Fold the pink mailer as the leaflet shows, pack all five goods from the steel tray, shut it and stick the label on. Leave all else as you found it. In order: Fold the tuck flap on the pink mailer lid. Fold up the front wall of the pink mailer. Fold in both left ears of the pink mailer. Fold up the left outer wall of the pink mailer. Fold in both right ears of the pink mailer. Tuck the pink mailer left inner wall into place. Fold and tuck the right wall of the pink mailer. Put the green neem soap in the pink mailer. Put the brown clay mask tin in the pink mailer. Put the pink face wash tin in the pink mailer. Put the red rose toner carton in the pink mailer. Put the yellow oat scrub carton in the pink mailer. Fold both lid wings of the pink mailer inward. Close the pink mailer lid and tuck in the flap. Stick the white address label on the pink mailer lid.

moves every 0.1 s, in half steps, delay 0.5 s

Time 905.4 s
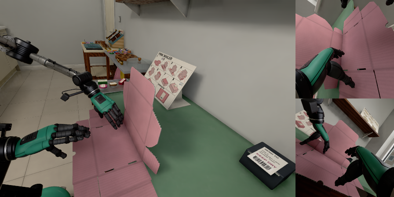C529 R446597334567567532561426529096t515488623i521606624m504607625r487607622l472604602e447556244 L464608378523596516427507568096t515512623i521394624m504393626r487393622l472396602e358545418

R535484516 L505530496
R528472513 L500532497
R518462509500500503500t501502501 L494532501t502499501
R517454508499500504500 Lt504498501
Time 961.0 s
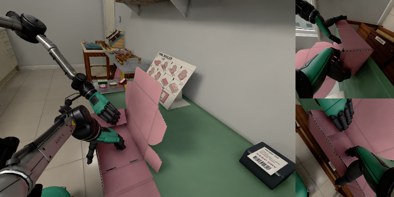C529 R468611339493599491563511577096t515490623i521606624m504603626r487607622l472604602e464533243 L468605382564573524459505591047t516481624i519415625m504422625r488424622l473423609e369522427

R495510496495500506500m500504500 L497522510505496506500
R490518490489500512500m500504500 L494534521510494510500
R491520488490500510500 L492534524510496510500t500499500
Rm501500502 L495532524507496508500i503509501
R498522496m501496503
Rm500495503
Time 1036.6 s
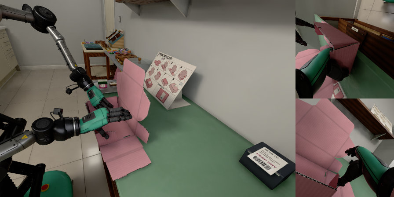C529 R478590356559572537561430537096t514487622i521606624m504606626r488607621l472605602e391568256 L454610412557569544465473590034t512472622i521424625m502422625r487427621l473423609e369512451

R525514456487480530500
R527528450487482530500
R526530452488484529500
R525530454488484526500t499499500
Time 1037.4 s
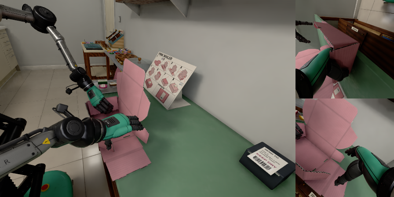C529 R485591341515593534566465567096t516488623i521606624m504606626r488607621l472605602e426534234 L454610412557569544465473589034t512472622i521424625m502422625r487427621l473423609e369512451

R555530517486484519500e538550566
R570530540485484516500e551552596
R574526558486484512500
R555522567491484508500
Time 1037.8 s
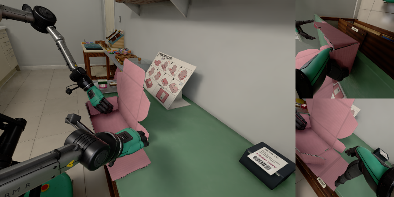C529 R491598330493597525562485577096t515487623i521606624m504606626r488607621l472605602e435523236 L454610412557569544465473589034t512472622i521424625m502422625r487427621l473423609e369512451

R526520562495486504500
R489516544497488500500
R463512522498492499500
R450508493500496500500
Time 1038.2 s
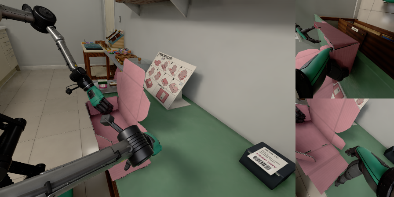C529 R502604335480597514554499584096t515488623i521606624m504606626r488607621l472605602e441531249 L454610412557569544465473589034t512472622i521424625m502422625r487427621l473423609e369512451

R440506477
R440502470501498498500i501500500
R436502479i501499500
R435500496504498501500
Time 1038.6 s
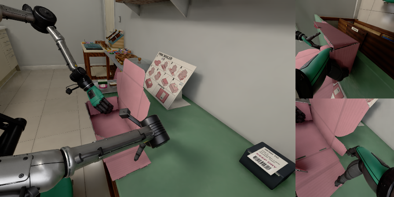C529 R504608346476597508545504589096t515488623i518606624m504606626r488607621l472605602e447536266 L453610412557569544465473590034t512472622i521425625m502422625r487427621l473423609e369512451

R438498516509498502500i501500500e486490469
R446494535514504501500
R457492547516510502500i501504499
R467492558513516502500
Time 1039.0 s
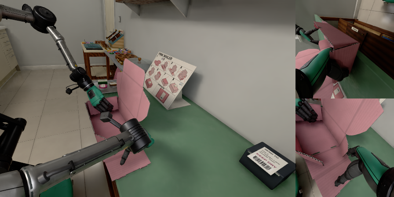C529 R492608341476597509544503590096t515488623i521606624m504606626r488607621l472605602e443536256 L453610412557569544465473590034t512472622i521425625m502422625r487427621l473423609e369512451

R476494562510520503500i501505498
R481496558509524502500
R485496549508528503500
R485496539505532506500i501503499
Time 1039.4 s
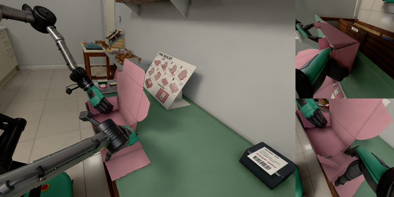C529 R478607347476595518547495588096t515488623i521603625m504606626r488607621l472605602e440534248 L453610412557569544465473590034t512472622i521425625m502422625r487427621l473423609e369512451

R487496530502536507500
R491498528502538504500t504501501
R493498530502538504500t507501501i500501500
R492498531504538505500t511502502
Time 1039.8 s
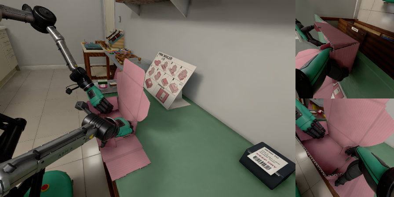C529 R474606358478594527559490580096t515487623i521606624m504606626r488607621l472605602e440537251 L453610412557569544465473590034t512472622i521425625m502422625r487427621l473423609e369512451

R496500525504534505500t509500501i499500500
R500502513500522503500t506499500
R502502504i499500500
Rt501498499
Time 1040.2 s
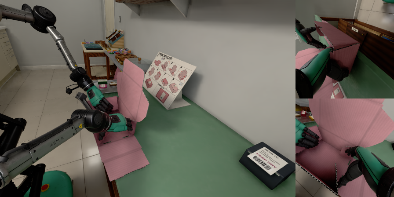C529 R472605365483592535578492562096t508488622i522607624m504606626r488607621l472605602e436544253 L453610412558570543465473590034t511472622i521425625m502422625r487427621l473423609e369512451

Rt500498499
Rt498498499
R505500494501500498500t499497499
R520492473500500493500i501500500
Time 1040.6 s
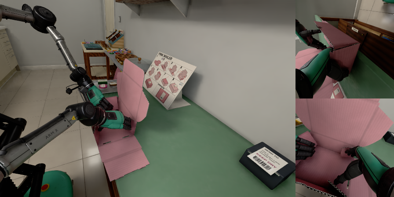C529 R471605369487591539589493545096t519489624i521606624m504606626r488607621l472605602e431552258 L453610412558569543465473590034t511472622i521425625m502422625r487427621l473423609e369512451

R536486452501500486500t498498500
R538484446502500484500t497499499 Lt505480494i500511499m501509497
R534486445499500482500i500501499
R526486449495502474500t499501500e487478460
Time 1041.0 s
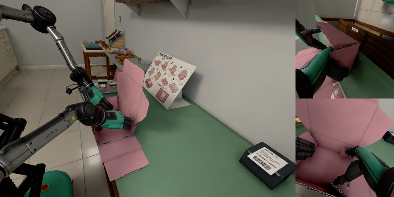C529 R471605369488591539589493545096t518488623i521606624m504606626r488607621l472605602e431552257 L453610412558570543465473590034t511472622i521425625m502422625r487427621l473423609e369512451

R519488452491502468500i499500500e481486466
R513486452490502467500t500501501e474492468
R511488458490502470500e475496474
R507494478495502484500e485498486
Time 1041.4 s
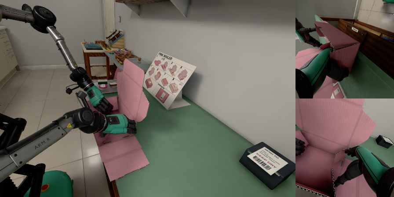C529 R479601357499592540588482545096t516486622i522606624m504606626r488607621l472605602e429547248 L453610412558569543465473590034t512472622i521425625m502421625r487427621l473423609e369512451

Re495500496
hold
R502502501500500500500
hold
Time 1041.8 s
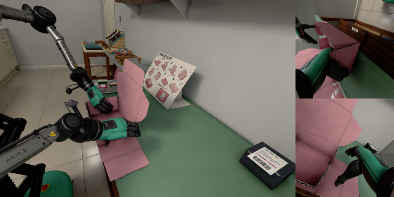C529 R483599348519592534583466545096t515488623i521606624m504606626r488607621l472605602e426545242 L453610412558569543465473590034t512472622i521425625m502421625r487427621l473423609e369512451

hold
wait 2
R503502502
hold
hold
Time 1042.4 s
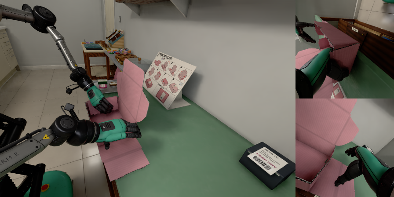C529 R483598346524591533581463545096t515487623i521606624m504606626r488607621l472605602e424545241 L453610412558570543465473590034t512472622i521425625m502421625r487427621l473423609e369512451

hold
Rt500499499i500502499m500501499
Rt500492496i500510495m500506496r500503499
Rt498485492i500514492m500513492r500509495l500505496
Rt499480487i500520487m500520486r500516490l499511491
Rt499484488i500516487m500515489r500517488l499515488
Rt500491491m500510492l498514487
Rt501496495m500506495r500507494l499510490
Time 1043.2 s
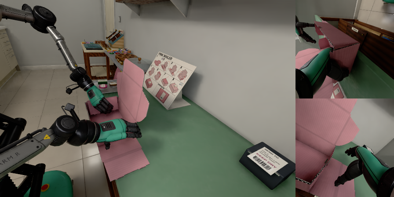C529 R484598346524591533581463545096t515487623i521607624m504607625r488607621l472605602e424545241 L453610412558570543465473590034t512472622i521425625m502421625r487427621l473423609e369512451

Rr500505495l499506493
hold
R482494504492502504500
R454484511480506510500
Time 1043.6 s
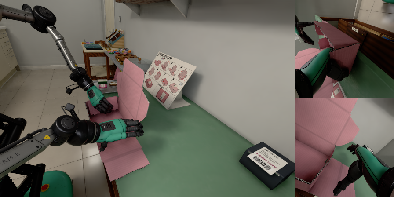C529 R484598346524591533581463545096t514466610i521627610m504626612r488624611l471617592e424545241 L453610412558570543465473590034t512472622i521425625m502421625r487427621l473423609e369512451

R443484522475508514500
R451488535475506514500
R465496546479506512500
R476502552480506510500
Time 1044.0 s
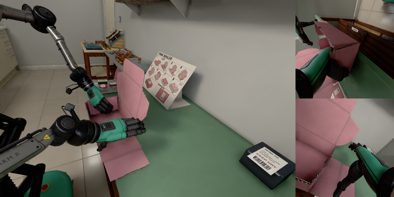C529 R483598346524592532582463545096t515464606i521630607m504630608r488630605l469625583e424545241 L453610412558570543465473590034t512472622i521425625m502421625r487427621l473423609e369512451

R482510547487504508500
R488518533492500504500e510518540
R496524519
R501524508
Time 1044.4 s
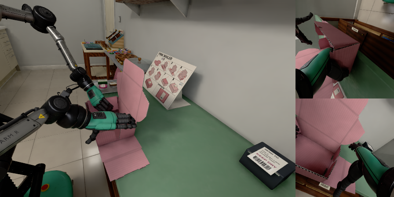C529 R473596350517597517586477546096t515464606i521630607m504631608r488631604l469625583e426548246 L453610412558569543465473590034t512472622i521425625m502421625r487427621l473423609e369512451

R500518503
hold
hold
hold
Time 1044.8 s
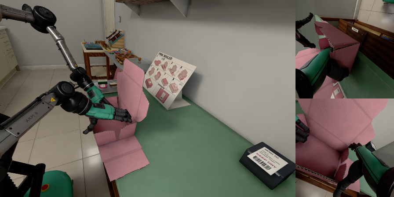C529 R468598359513599506588486545096t515464606i521630607m504631608r488631604l469625583e429555259 L453610412558570543465473590034t512472622i521425625m502421625r487427621l473423609e369512451

R504504498499500502500
R504506498498500506500
R505506496498500506500
R505504496496500505500t499501501
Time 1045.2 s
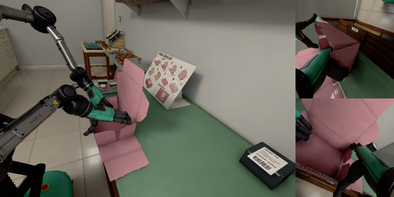C529 R468601360512599506588486546096t515463606i521630607m504631608r488631604l469625583e428556260 L453610412558569543465473590034t512472622i521425625m502421625r487427621l473423609e369512451

hold
R503504500
hold
Rt498501500m500498501
Ri500496503m500496504r500497503l501497503 Lt504484496i500509499m501507498
